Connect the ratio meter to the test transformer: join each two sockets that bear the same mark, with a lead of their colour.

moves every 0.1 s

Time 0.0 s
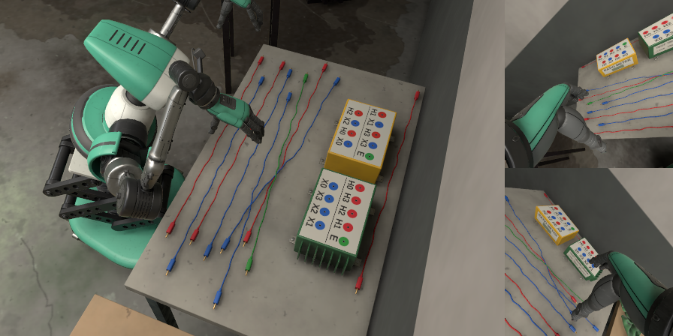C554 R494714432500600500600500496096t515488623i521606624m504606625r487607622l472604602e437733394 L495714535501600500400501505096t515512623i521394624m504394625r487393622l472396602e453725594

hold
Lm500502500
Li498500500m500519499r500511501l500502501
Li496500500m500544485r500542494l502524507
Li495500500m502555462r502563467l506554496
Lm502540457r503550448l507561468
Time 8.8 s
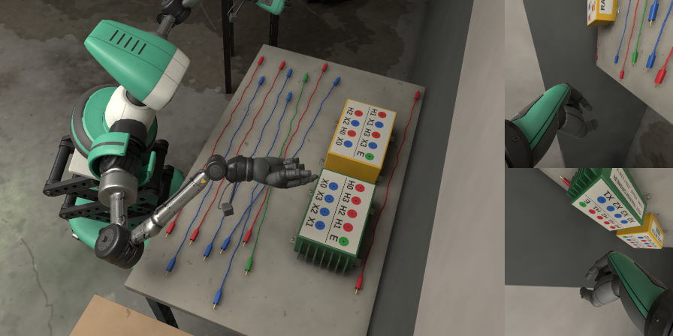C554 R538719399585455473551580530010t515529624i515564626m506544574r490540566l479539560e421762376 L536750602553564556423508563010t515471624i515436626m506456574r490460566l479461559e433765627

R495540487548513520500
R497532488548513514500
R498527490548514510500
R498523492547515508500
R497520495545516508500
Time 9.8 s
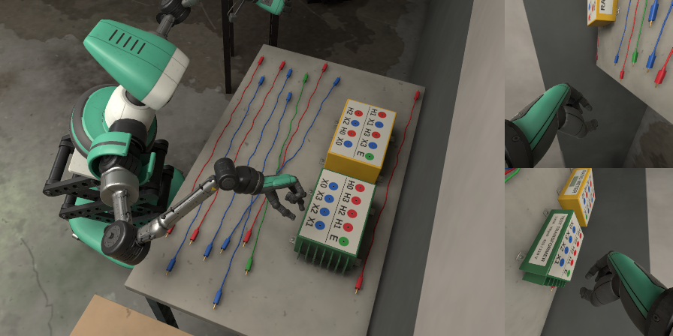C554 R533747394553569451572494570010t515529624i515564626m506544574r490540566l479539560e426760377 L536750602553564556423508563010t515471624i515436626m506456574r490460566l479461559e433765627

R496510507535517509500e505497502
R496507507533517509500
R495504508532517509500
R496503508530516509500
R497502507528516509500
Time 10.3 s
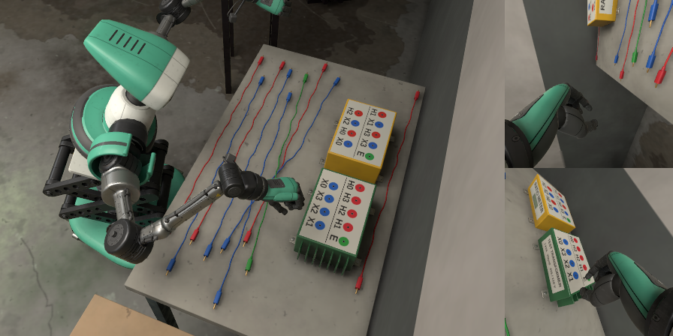C554 R530752400530595488591476535010t515529624i515564626m506544574r490540566l479539560e428759378 L536750602553564556423508563010t515471624i515436626m506456574r490460566l479461559e433765627

R497501507525515508500
R497500506523515508500
R498499506522514508500
R498498505521513508500
R498498505518512507500
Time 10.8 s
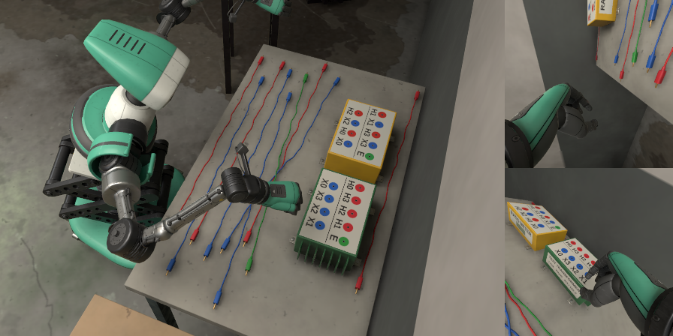C554 R529752404518597519598481504010t515529624i515564626m506544574r490540566l479539560e429759379 L536750602553564556423508563010t515471624i515436626m506456574r490460566l479461559e433765627

R499498504516510507500e500497501
R499497504515509506500e500496501
R499497503513509505500
R499498502511508505500
R500498502509506505500
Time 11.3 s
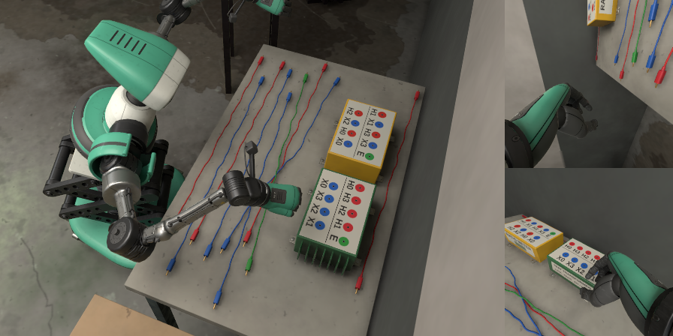C554 R528750407512590543598495483010t515529624i515564626m506544574r490540566l479539560e429758379 L536750602552564556423508563010t515471624i515436626m506456574r490460566l479461559e433765627

R499498502507505504500
R499499502505504503500
R500499501504502501500
R500499500502501501500
hold
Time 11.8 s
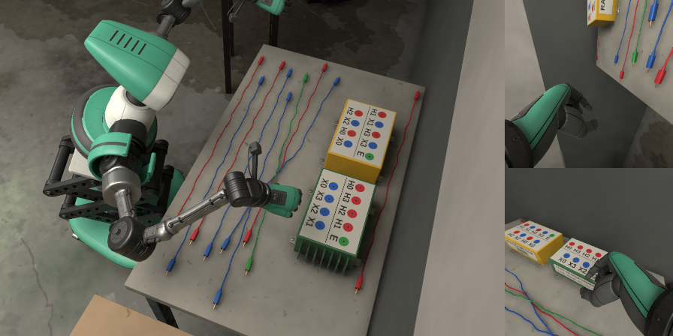C554 R528750407511587549597500478010t515529624i515564626m506544574r490540566l479539560e430758379 L536750602552564556423508563010t515471624i515436626m506456574r490460566l479461559e433765627

hold
hold
B501501499
B505502495
B511504489
B518506482
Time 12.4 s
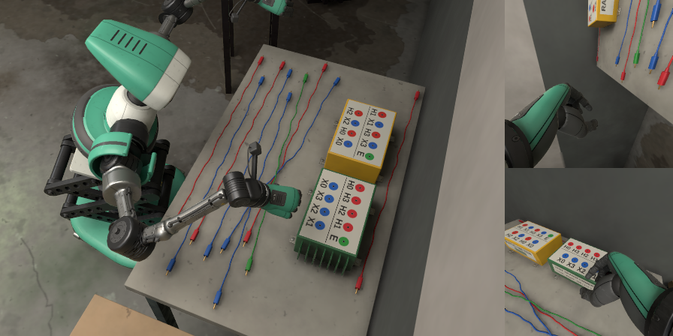C554 R528749406512587548597500476010t515529624i515564626m506544574r490540566l479539560e430758379 L539749601554564555424508564010t515471624i515436626m506456574r490460566l479461559e437765627

B523508477
B527510472
B531512469
B534513466
B536513464
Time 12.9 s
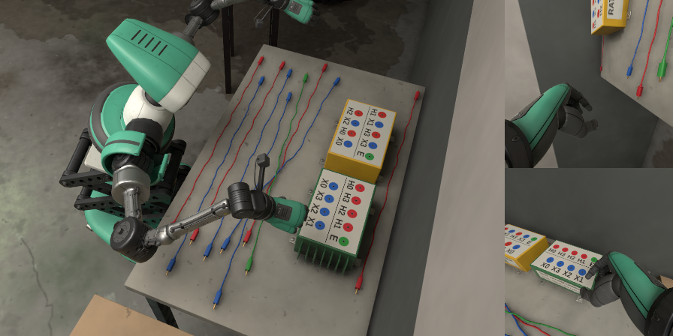C554 R532750395517587547594500466010t515529624i515564626m506544574r490540566l479539560e432758379 L564749588559564549431508572010t515471624i515436626m506456574r490460566l479461559e465765625

B536512463
B536512463
B535512464
B533512466
B530511470
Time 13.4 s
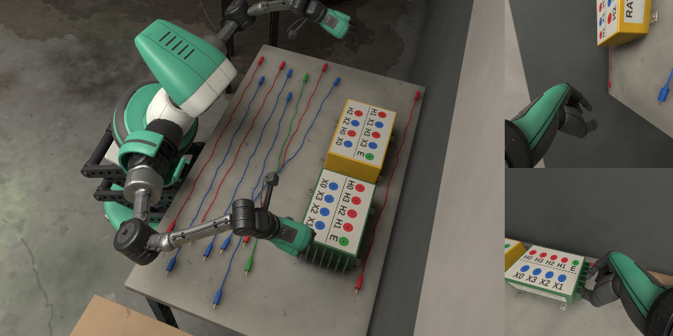C554 R536750380523587544589500454010t515529624i515564626m506544574r490540566l479539560e434758377 L593750567565564541441508580010t515471624i515436626m506456574r490460566l479461559e499765617

B526510474
B521508479
B515506484
B509503490
hold
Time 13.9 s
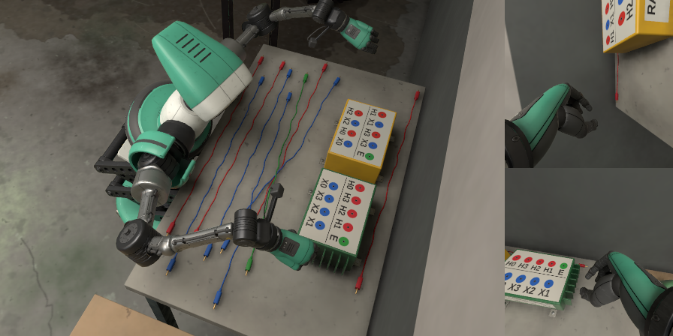C554 R537750372526587542585500448010t515529624i515564626m506544574r490540566l479539560e435758377 L607750554567564536447508584010t515471624i515436626m506456574r490460566l479461559e517765611

hold
hold
hold
hold
hold
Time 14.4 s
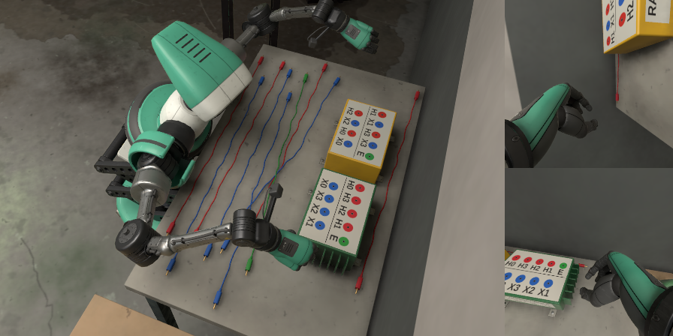C554 R537750372526587542585500448010t515529624i515564626m506544574r490540566l479539560e435758376 L607750554567564536447508584010t515471624i515436626m506456574r490460566l479461559e517765611

hold
hold
R499495501 L499495500
R497485501500500499500e505498499 L497485501500500499500e502494499
R496475502e511497499 L496475501e504490497
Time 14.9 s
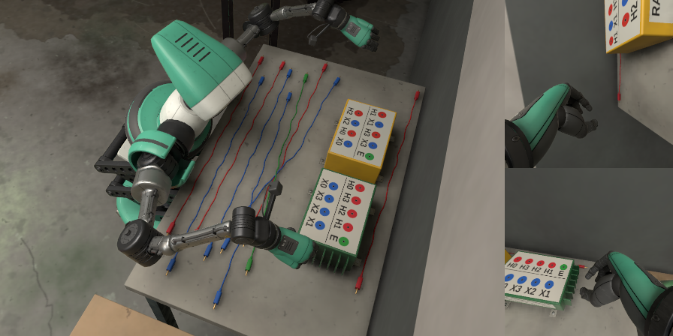C554 R537747372526587542585500448010t515529624i515564626m506544574r490540566l479539560e436758376 L607747554568564536447508584010t515471624i515436626m506456574r490460566l479461559e518764610

R497475501499500499500e512495500 L496475501e505489496
R499487500e507495500 L499487501e503493497
R501493500e503496500 L501493500500500500500e500495499
R500493501e502495501 L501493499e499495499
R499494500e501496500 L499494500e499495499
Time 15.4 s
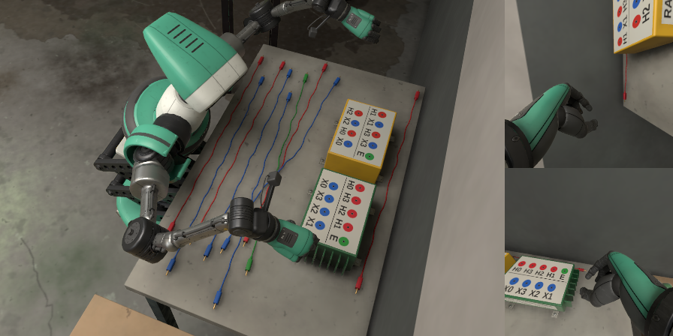C554 R536739373527587542585499448010t515529624i515564626m506544574r490540566l479539560e439755377 L606739554568564536447509584010t515471624i515436626m506456574r490460566l479461559e519760609

R499496500e500496500 L499496500e499497499
R500496500e501497501 L499495500e499497499
R500494500e503496502 L500495500e499497498
R500489500e504492503 L500489500e500491498
R500484501e506488504 L500485500e500487496
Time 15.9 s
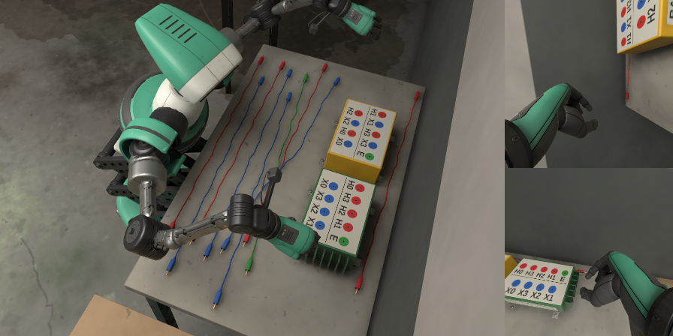C554 R536735372527587542585499448010t515529624i515564626m506544574r490540566l479539560e441752378 L606734554568564536447509584010t515471624i515436626m506456574r490460566l479461559e519757608

R501487500500500501500e508489505 L501486500e500487495
R503494499e508493506 L503493499501500501500e499489496
R504502498501500501500e509502504 L504501499e501498496
R503504499501500501500 L502504499e502504497
L501504499500500501500
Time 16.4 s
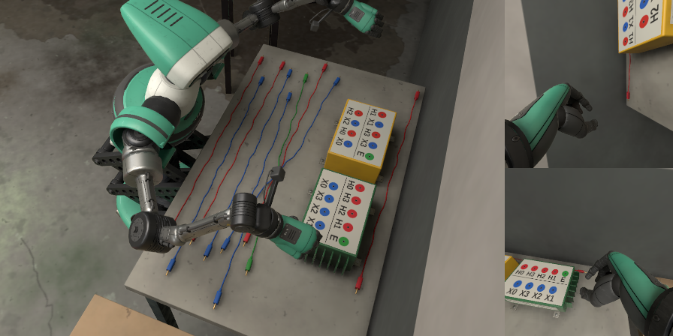C554 R537733372525587543585501448010t515529624i515564626m506544574r490540566l479539560e444751380 L607733554568564536447508585010t515471624i515436626m506456574r490460566l479461559e519754606

hold
hold
R504500498 L506500499
R513503495 L517503497
R525508491 L531507495500499500500
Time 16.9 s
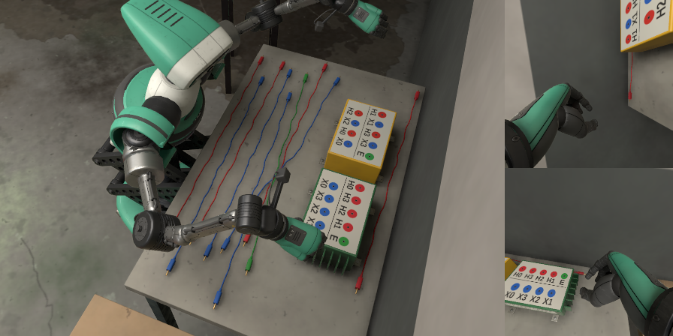C554 R539733371526587543585500448010t515529624i515564626m506544574r490540566l479539560e447750380 L610733554567565536447508584010t515471624i515436626m506456574r490460566l479461559e521755604

R533511488 L540510494500498500500
R537515486 L545513493500498499500
R539520486499501499500 L547517492500498499500
R538525486 L547522492501498499500
R536530487 L545526492501498499500
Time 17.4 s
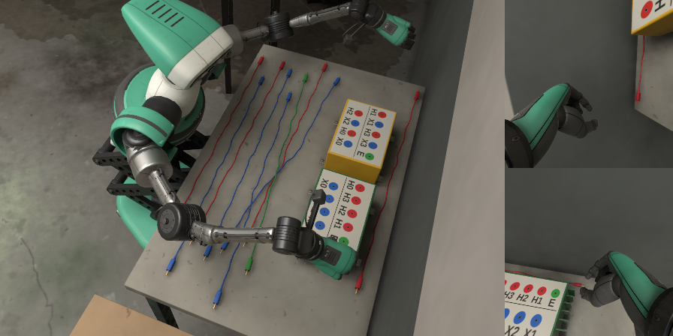C554 R560744363526587542585500448010t515529624i515564626m506544574r490540566l479539560e461748386 L636743549565565539444507582010t515471624i515436626m506456574r490460566l479461559e531757590

R532534488500501500500 L541531493500498498500
R528537489 L537536494500498498500
R523541491 L532541495500498499500
R519544492499501499500 L527544495500498499500e505509485
R515547493 L521548495
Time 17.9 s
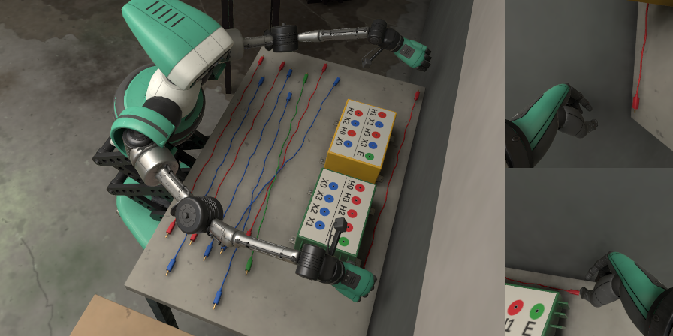C554 R573766358526587542585500447010t515529624i515564626m506544574r490540566l479539560e472751392 L653764546564564541441508580010t515471624i515436626m506456574r490460566l479461559e536761578

R511546495 L516549497500499499500
R506543498 L510549498
R503539499 L505545499
R501530499 L501534499
R500520500 L500522500
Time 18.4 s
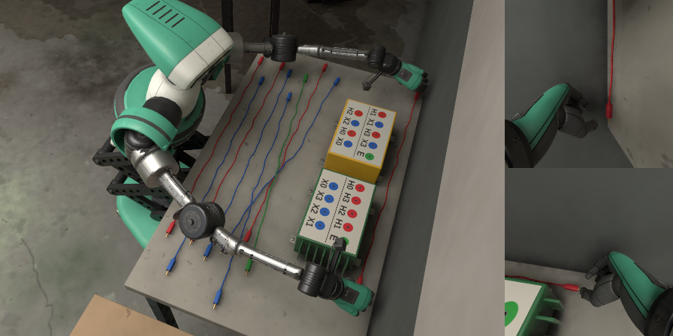C554 R576786357526587542585500447010t515529624i515564626m506544574r490540566l479539560e473760394 L657786545564564542440508580010t515471624i515436626m506456574r490460566l479461559e536769575

R500509500 L500510500
hold
L499499500
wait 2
L500499500
hold
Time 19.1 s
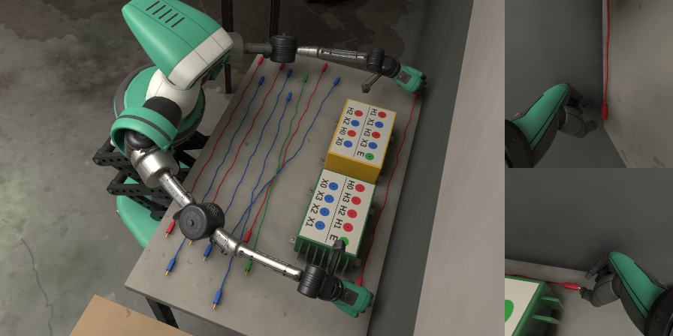C554 R576788357527587542585500447010t515529624i515564626m506544574r490540566l479539560e473761394 L657788545564564542440508580010t515471624i515436626m506456574r490460566l479461559e535770575

R499499501
hold
hold
hold
R504501507 L502502499
R508504514e498503500 L503504498
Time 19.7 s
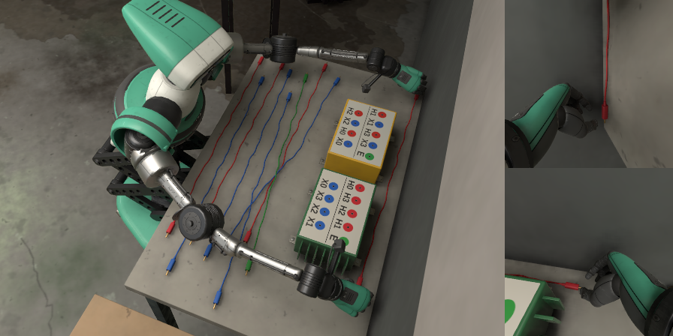C554 R577788358527587542585500447010t515529624i515564626m506544574r490540566l479539560e472762394 L658789545565564542440508580010t515471624i515436626m506456574r490460566l479461559e536770574

R509508516 L504507498
R506510512 L503510499
R504512508 L502512499
R502514504 L501512499
R500511501 L500510500
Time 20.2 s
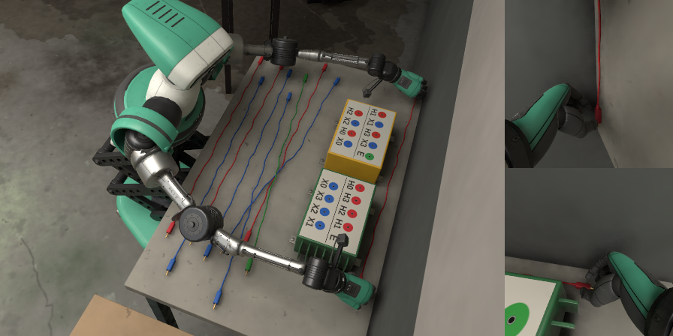C554 R580794364527587542585500447010t515529624i515564626m506544574r490540566l479539560e472765394 L659794544564564542440508580010t515471624i515436626m506456574r490460566l479461559e536771572

R500507500 L499507501
R500503500 L499503500
hold
hold
hold
R499499500t500504500i501495500 Lt500494500i500505500
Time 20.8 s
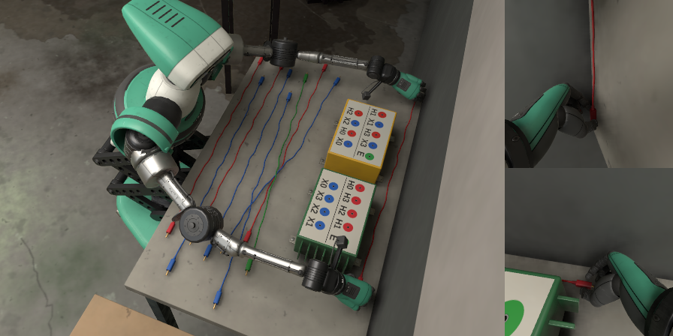C554 R580796364527587542585500447010t515529624i515564626m506544574r490540566l479539560e472766394 L659796544565564542440508580009t515470624i515436626m506456574r490460566l479461559e536772572

hold
Rt499504500i500494500 Li500506500
Rt500504500i500494500 Li500503499
Rt500501500i500496500 Lt501492497i501508497m500500498r500500499l500500499
Rt501504499i501495498r500500499 Lt501487495i502513495m500500497r500500497l501500497
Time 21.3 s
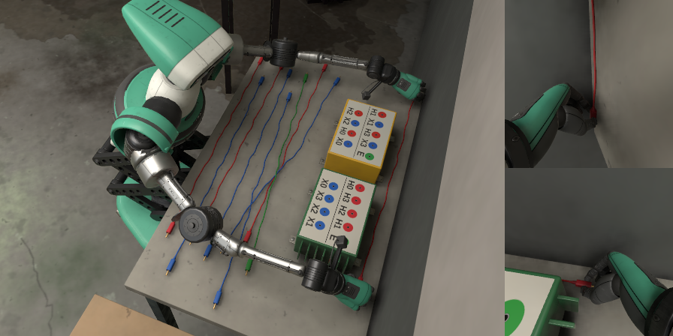C554 R580796364527587542585500447003t515532625i516558626m506544574r490540566l479539560e472766394 L659796544564564542440508580003t515466624i516441625m506456573r490460565l478461559e536772572

Rt501510497i502490496m500500497r500500497l500500497 Lt502485495i502513496m500500497
Rt501515495i502487494l501500497 Li502512496m500500497r500500497l501499497
R500495500t501514495i502488495m500500497r500500497 L500495501m500500497r500500497l501500498
R500488500t501515495i502487495m500500497r500500497l501501498 L500487501m500500497l500500498
R499475501m500500497l501500498 L499474501m500500497r500500497l500500498
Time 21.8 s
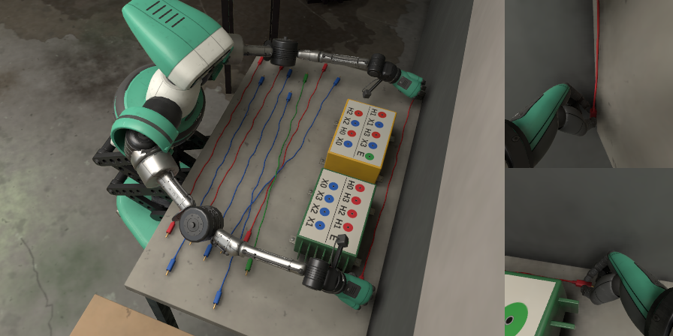C554 R580793364527587542585500447001t515534624i516556625m506544570r490540562l479540556e472765394 L659793544564564541440508580002t515466624i516442625m507456569r491460561l479461555e536771572

R496463501m500500497r500500497l500500498 L496461501
R493453501m500500497r500500497l500500498 L493452502m500500497r500500497l500499498
R489449501 L489449502
R484449502m500500497r500501497l500501498 L484449502500499500500m500500497r499499498l500499498e499483513
R479450503 L478450502500497500500e498484516
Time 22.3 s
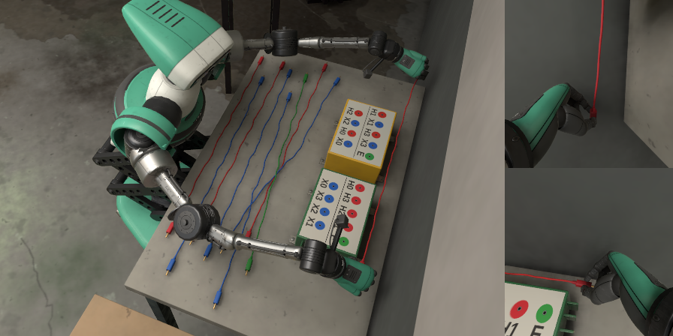C554 R575768365527587542585500447001t515534624i516556625m506544566r490541558l479540553e470758391 L653768545564564542440509579002t515466624i516442625m507456565r490459557l479459552e536764576

R473453502500499500500m500500497l500501498 L472454502500495500500
R467458502501498500500 L466459501500494500500m500499498r500499499l500499499
R462464502501497500500m500501498r499501499l500501499e473494485 L460465501500494500500
R455472502 L454473501500494501500
R450481502500497500500 L450483500500494501500r500498499
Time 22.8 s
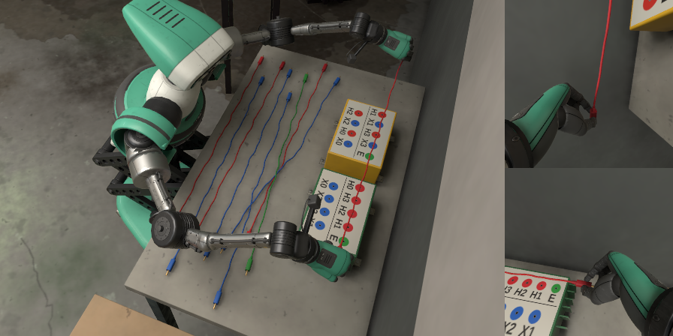C554 R558751366526587542586499449002t515534624i516556625m506545563r490542556l478542551e457754384 L635751546561564548433509573002t515466624i516442625m507455562r490458556l478458551e533760587

R448491501501497500500r500502499 L447492500500494501500
R448503501501497501500 L447503500500493501500
R449514500501497501500 L449514500500493501500
R453523500 L453523499500494501500e482502523
R458532501501497500500 L457531500500494501500e481501522
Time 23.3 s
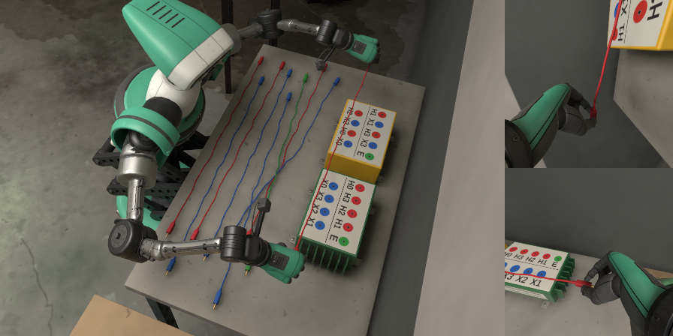C554 R529755366524587544588500452002t515534624i516556625m506545563r490543556l478542551e430759378 L606755546555563555425509565002t515466624i516442625m507455562r490457556l478458551e524762600

R464538502500497500500 L462539500500493501500
R470544502500497500500 L468545500500493501500
R476547501 L475550500500494502500
R481550501501498501500 L481551501500494501500
R486550500501498500500 L486551501500494501500
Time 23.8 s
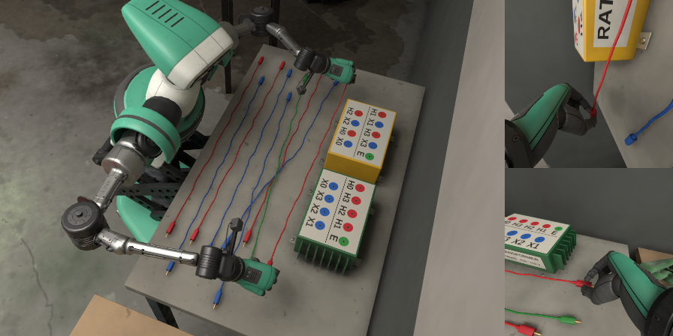C554 R516779368522587545590500456002t515534624i516556625m506545563r490543556l478542551e404745382 L592779547548564561417509556002t515466624i516442625m507455562r490457556l478458551e516765607

R491549500500498500500t502510497i502491497 L491550501500495501500
R495541500t502506499i501495499 L494542500
R498530501m500500501r500499501l500500501 L497531500
R499517501t501506498 L499518501
R499507500m500499502r500499502 Lt503486495
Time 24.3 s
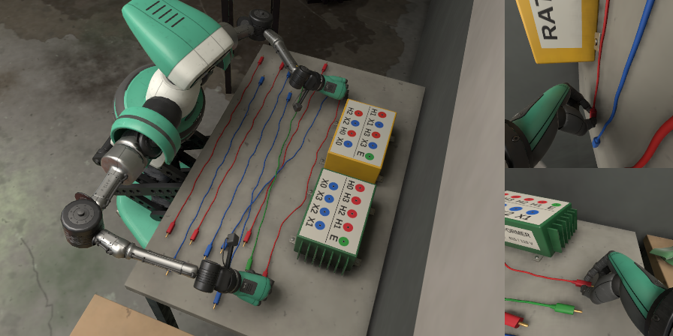C554 R514796368521587545590500457002t516534624i516557626m506545564r490542557l478542552e402744383 L590796547545564562416508553002t515466624i516442625m507455562r490457556l478458551e514769608

Rt500506498l501499501 L500501500
R500500500
hold
hold
Rt500504499i500495498 Lt502489497i501509497
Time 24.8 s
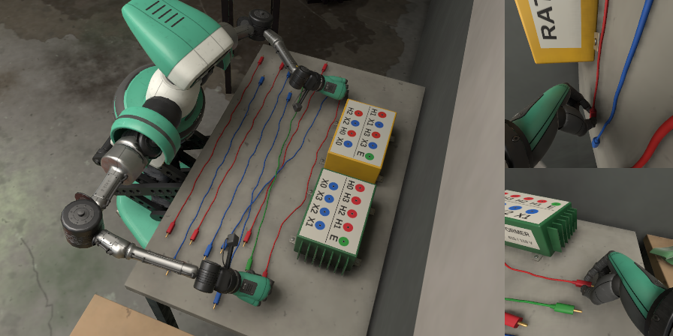C554 R514796368521587545590500457002t515534624i516557626m506544565r490542558l478541553e402744383 L590796547545564562416508553002t515466624i516442625m507455562r490457556l478458551e514769608

R500498500t500501500i500498500 L500499500t501496499i501503499
R500497501497500501500t500499500i500501500 L500498500500499500500t500501500i500499500
R500497501494499502500t500499500i500501500 Lt500501500i500499500
R501496502489499504500t500498500i500502500e499503500 L500498500501498500500t500502500i499498500
R501495503485499506500t500498500i500503500e501503499 L500497500t500502500e504499497
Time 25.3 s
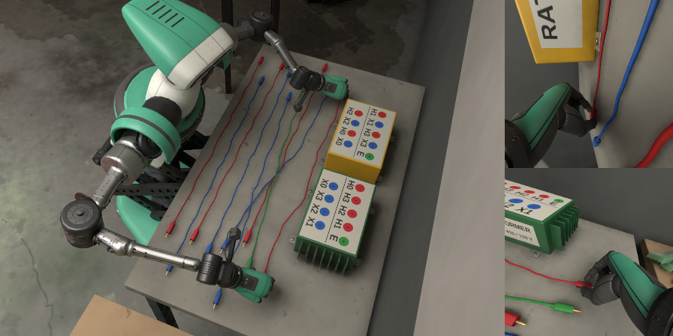C554 R514795368518591538591499458005t515532624i516559626m506544565r490542558l478541553e402744383 L590796547544564563415508552006t514468624i516439625m507455562r490457556l478458551e515770607

R502494503483498507500t500496500i499506500m500500502r500500502l500500502 L500497500500498501500i500498500e504498497
R501495503482498507500t500498500m500499505 L500496500500497501500t501502500i500498500m500500502r500501502l500501501
R501495504482498507500m500500504r500497504l501498503 L500497499500496501500i500498500m500502507r500502506l501502505
R501497505481498507500m500501504r500497504l501498503 L501497500501496501500t500501500m500501505r500502504l500501504
R502497504481498507500i500500499m500501503l501499503 L501496500501496501500m500501507r500503504l501502504
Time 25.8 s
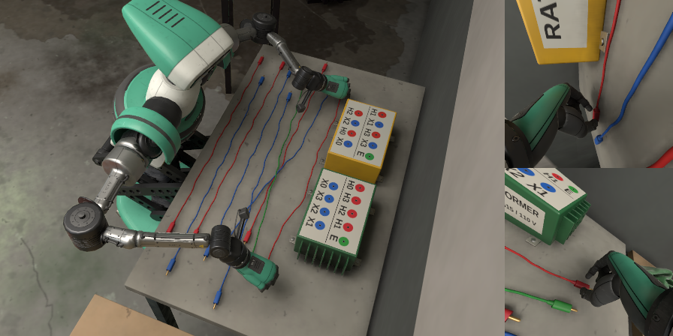C554 R514793368504600503592498462011t515529624i515565626m507544570r490539563l479539556e404746382 L590794547539564566412505546009t515470624i515436625m507456568r490459560l478460555e517770605

R502497504481499507500r500500502l500500502 L500495499501495501500i500499500m499500505r500502504l500501504
R501497504481499507500m500500502r500500502l500500502 L501495499501494501500m499500505l501501504
R501498504481498508500 L501496499501494502500
R502498505482498508500m500500502r500501501l500500502 L501496499501495502500m500500502r500500502
R502498505482498507500r500501501 L501496499501495501500l500500501
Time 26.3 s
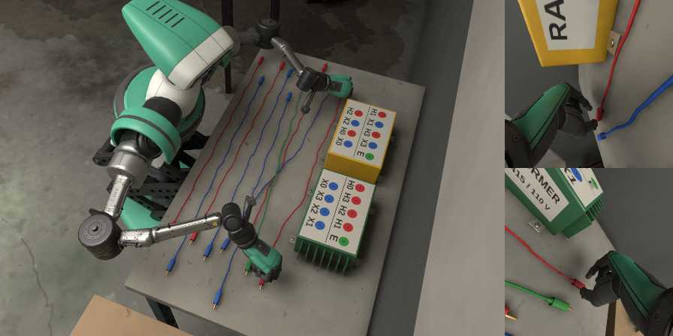C554 R515792369491595470594498465010t515529624i515564625m507544573r490540565l479539559e411756380 L590792547530564570407502538009t515470624i516435625m506457574r490461565l479461559e521773600

R502498505481498507500m500499501r500501501 L500496499501495501500r500499501
R501499505481498507500 L500496499501495501500r500499501
R502500506481499507500 L501497499500496501500
R502500506482499508500 L501497500500497501500
R502500506482498508500 L501497500500498500500
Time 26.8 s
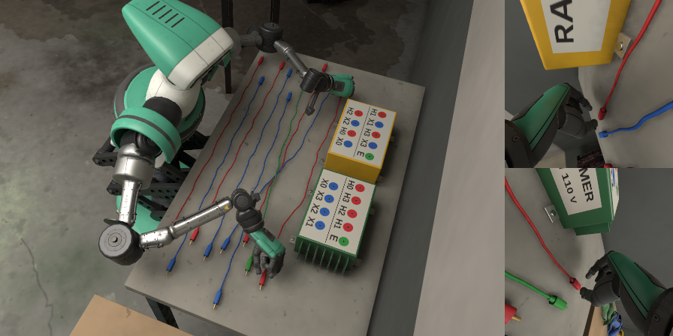C554 R515791371482580443595499468010t515529624i515564625m507543574r490540566l479539560e421766379 L590791546524564573405500531009t515470624i516435625m506457574r490460566l479461560e524774596

R501500505483498507500 L500497499501498500500
R501500504487499505500 L500498499
R501500503491499503500 L500499499500499500500
hold
L500499500
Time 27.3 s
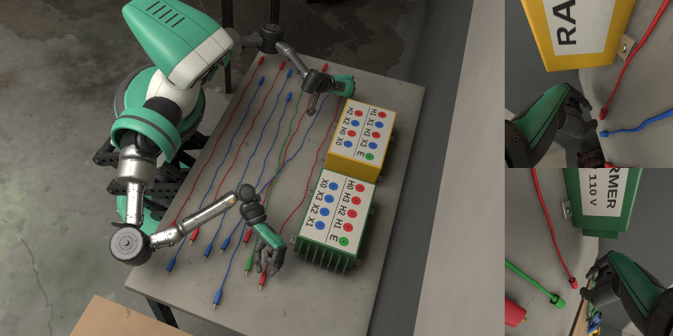C554 R516790372477565427595500470010t515529624i515564625m507543574r490540566l479539560e427771380 L590790546522564574404500529009t515470624i516435625m506457574r490460566l479461560e525774594

hold
hold
R499506499 L500505501
R498511498 L500510502
R498514497 L500513502
